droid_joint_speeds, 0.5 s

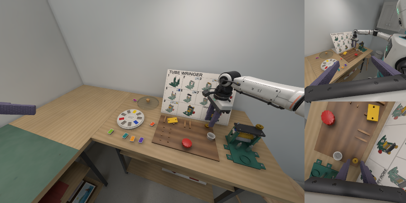R joints 93 33 -99 61 -84 85 -67, 595 -272 56, 0 0 -100, 100 7 0, 40. L joints -29 56 83 127 -39 91 -12, 261 299 341, 44 -82 -38, -80 -54 25, 128. Torso joints 304. Base. Camera 157 9 489, 81 9 -58, 11 -99 0

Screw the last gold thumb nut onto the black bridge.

[-0.05, -0.01, -0.02, -0.01, -0.03, -0.04, 0.02, 0.69, 0.00, 0.00, 0.00, 0.00, 0.00, 0.00, 0.00, 0.00, 0.000, 0.000, 0.000, 0.000]
